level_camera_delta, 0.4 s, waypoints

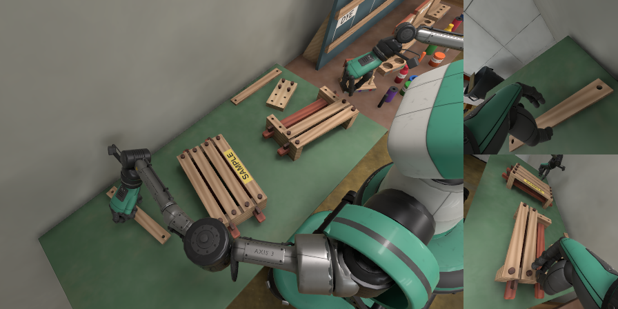R 389 674 663, 1 100 0, -98 1 -19, 0, tips 12 40 120, 26 50 126, 3 50 126, -10 40 63, -21 39 57. L -373 776 278, 0 100 0, 60 0 80, 48, tips 15 -15 124, 24 -78 126, 6 -78 125, -10 -40 66, -21 -39 60. Base. Camera 828, -5 85 52, 100 6 0

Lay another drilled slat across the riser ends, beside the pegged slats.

R500500500500500500501t499494501i499500500m501500500r500499503l501499502 L501530498500500500499t500499500i500502500m500501500r500500499l500500500 B500500500
